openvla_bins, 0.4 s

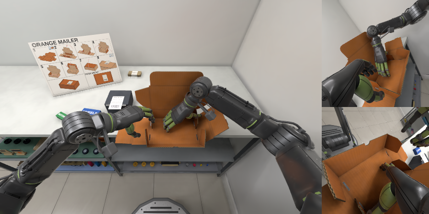R 110 82 619, 30 49 82, -90 42 8, 96, tips 15 -37 106, 21 130 107, 4 130 108, -13 131 104, -30 124 84. L -61 77 495, 33 49 81, -66 73 -17, 59, tips 15 -10 124, 21 -84 126, 4 -84 125, -12 -85 122, -28 -87 109. Base. Head 0 47. Camera 1337, 0 -68 -73

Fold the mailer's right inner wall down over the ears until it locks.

128 128 128 128 128 128 255 128 128 128 128 128 128 128 128 128 128 128 128 128 128 128 117 145 116 152 169 156 159 128 128 128 128 128 128 128 128 128 128 128 128 128 128 128 128 128 128 128 128
